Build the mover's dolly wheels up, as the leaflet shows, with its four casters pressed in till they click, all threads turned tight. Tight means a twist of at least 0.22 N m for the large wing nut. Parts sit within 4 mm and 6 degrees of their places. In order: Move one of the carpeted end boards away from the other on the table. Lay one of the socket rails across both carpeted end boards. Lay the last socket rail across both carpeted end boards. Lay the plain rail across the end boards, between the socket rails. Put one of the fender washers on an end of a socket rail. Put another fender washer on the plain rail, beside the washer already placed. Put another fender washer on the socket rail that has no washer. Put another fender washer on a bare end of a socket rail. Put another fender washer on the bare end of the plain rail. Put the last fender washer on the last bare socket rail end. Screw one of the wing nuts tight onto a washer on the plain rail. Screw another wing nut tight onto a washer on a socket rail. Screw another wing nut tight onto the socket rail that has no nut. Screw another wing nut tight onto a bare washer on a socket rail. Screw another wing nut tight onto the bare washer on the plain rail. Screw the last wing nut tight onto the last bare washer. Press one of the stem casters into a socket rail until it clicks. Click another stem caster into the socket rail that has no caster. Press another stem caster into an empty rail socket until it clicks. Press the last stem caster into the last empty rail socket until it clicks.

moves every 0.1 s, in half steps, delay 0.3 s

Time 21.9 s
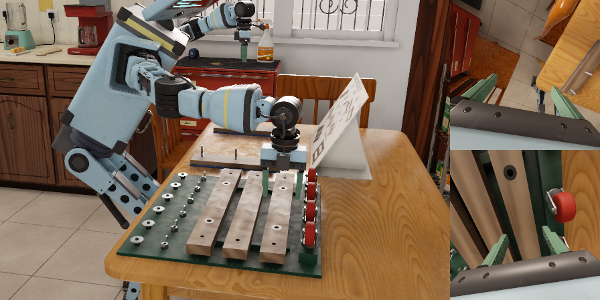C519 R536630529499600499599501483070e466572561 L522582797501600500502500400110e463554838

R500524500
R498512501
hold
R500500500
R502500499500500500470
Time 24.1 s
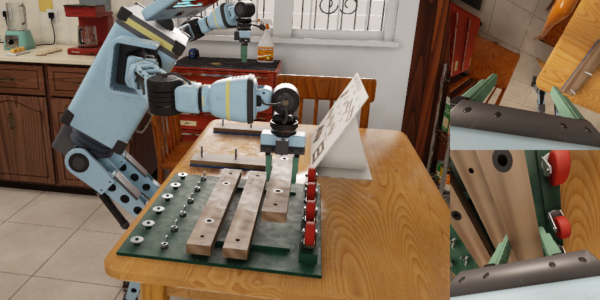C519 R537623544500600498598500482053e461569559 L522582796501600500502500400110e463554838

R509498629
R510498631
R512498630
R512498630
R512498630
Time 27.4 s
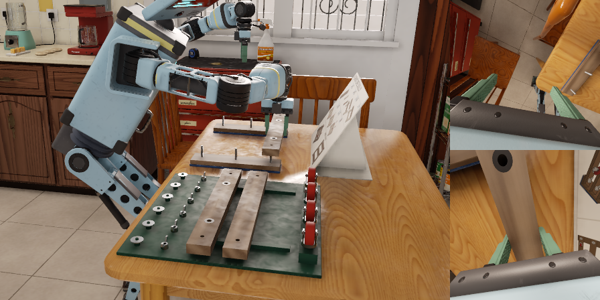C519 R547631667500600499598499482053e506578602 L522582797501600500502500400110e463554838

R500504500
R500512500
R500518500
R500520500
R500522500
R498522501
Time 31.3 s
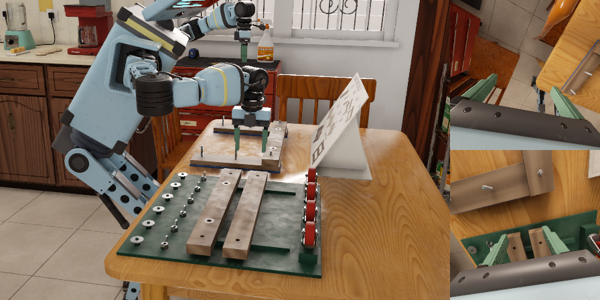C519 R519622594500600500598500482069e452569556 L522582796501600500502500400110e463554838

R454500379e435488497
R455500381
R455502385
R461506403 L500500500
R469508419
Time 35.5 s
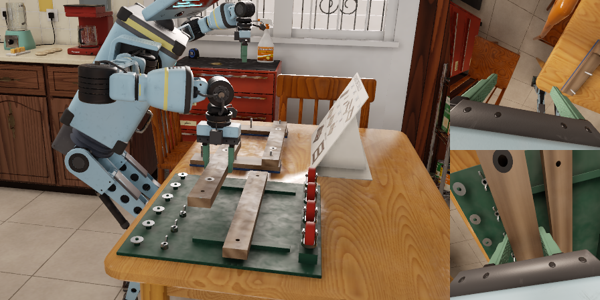C519 R496622560500600499598500481053e420562554 L522582796501600500502500400110e463554838

R514500634
R517500635
R517500635
R517498635
R517498635
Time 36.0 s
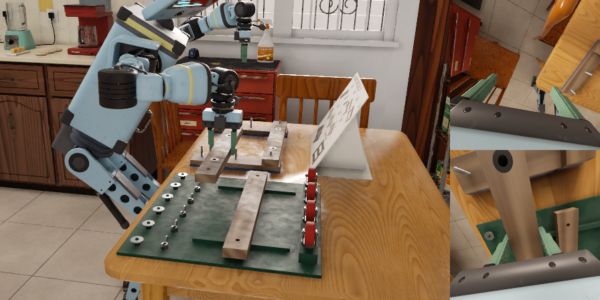C519 R499622595500600499598500481053e434565553 L522582796501600500502500400110e463554838

R511498636e639522558
R502498633e632518571
R492498632e625514582
R481498631
R467500627
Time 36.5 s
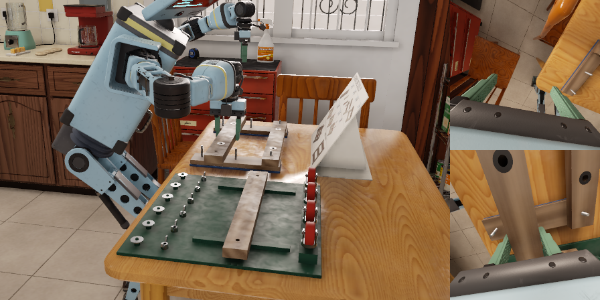C519 R503622631500600499598500481053e469572562 L522582796501600500502500400110e463554838

R457500622
R456506602
R459512579
R472516549
R486518524
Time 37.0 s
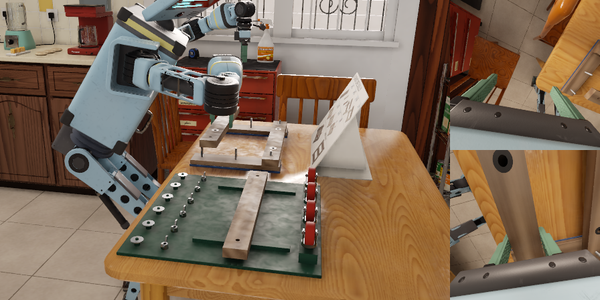C519 R496622665500600499598500481053e500576589 L522582796501600500502500400110e463554838

hold
R498502501
hold
hold
hold
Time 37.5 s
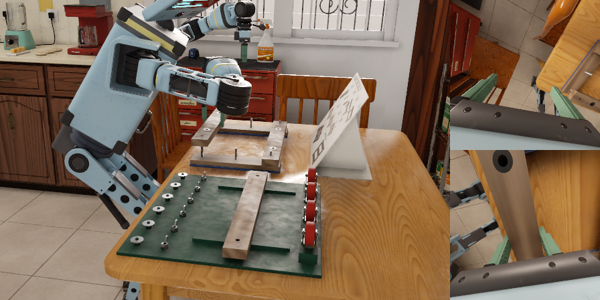C519 R490626677500600500598500482053e507580603 L522582796501600500502500400110e463554838

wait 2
R503506501
R503512501
R500514500
R498510501
R500508500
R500506500
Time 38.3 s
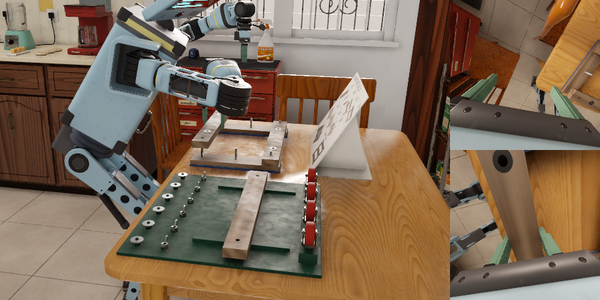C519 R490628677500600500598500482053e507581603 L522582796501600500502500400110e463554838

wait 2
R500498500
hold
R500500500
R500504500
R500512500
R500518500
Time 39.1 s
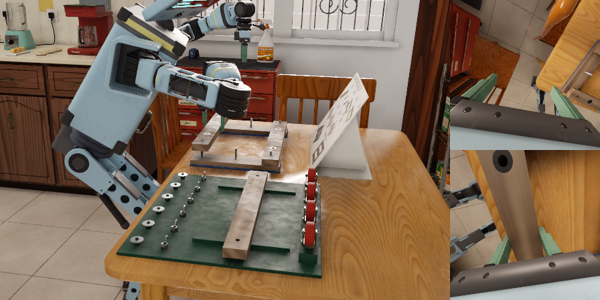C519 R490630677500600500598500482053e506583602 L522582796501600500502500400110e463554838

R500520500
R499522498
R500522500
R498518501
R498514501
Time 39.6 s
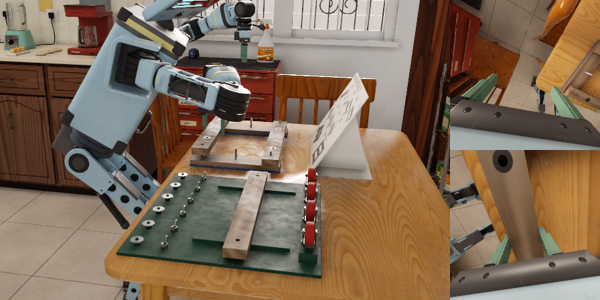C519 R490634677500600500598500482053e505585602 L522582796501600500502500400110e463554838

R500508500
hold
hold
R500498500
hold
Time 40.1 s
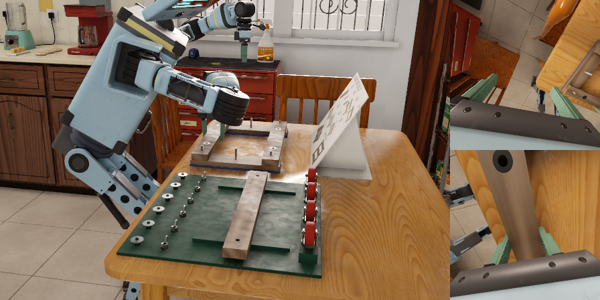C519 R490639677500600500598500482053e505588602 L522582796501600500502500400110e463554838

hold
hold
R500500500500500500516
hold
hold
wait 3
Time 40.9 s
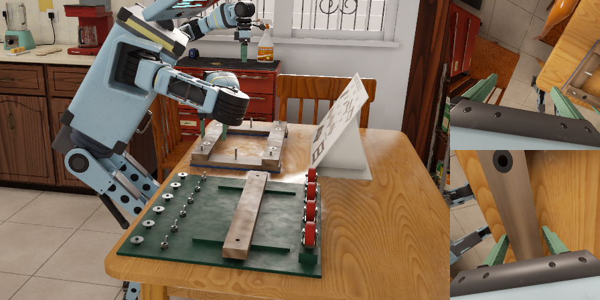C519 R490639677500600500598500482069e505588602 L522582796501600500502500400110e463554838

R500490500
R500478500
R502462499
R504452498
R515446490
R526448477
R532458450
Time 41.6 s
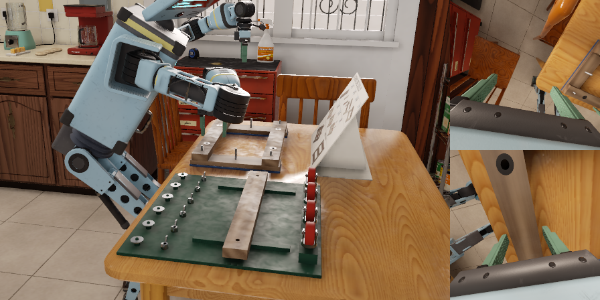C519 R490634677500600500598500482069e505585602 L522582796501600500502500400110e463554838

R533470423
R532484396
R530496381e409480388
R527500374
R522500374
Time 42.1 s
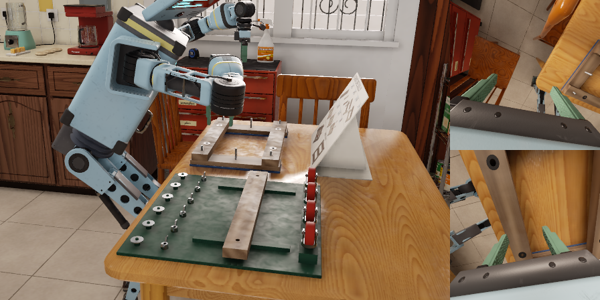C519 R497622667500600500598500482069e501577591 L522582797501600500502500400110e463554838

R519500376498500501500
R519500373
R518500374
R517500372
R515500373
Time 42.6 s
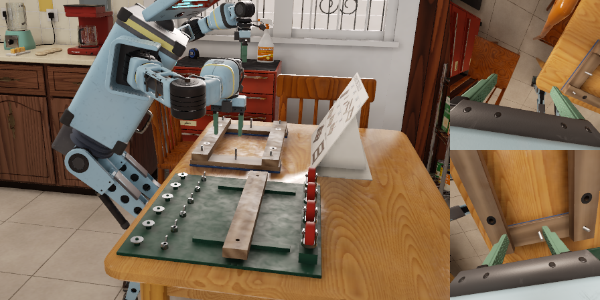C519 R504622634499600500598501482069e473573564 L522582796501600500502500400110e463554838

R515500373
R516500375
R516500375
R516498375
R515500373
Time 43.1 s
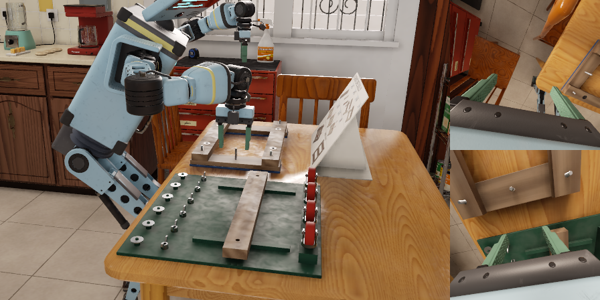C519 R508622600499600500598501482069e446568554 L522582796501600500502500400110e463554838

R515500373
R516500375
R516500375
R517502381
R515506398
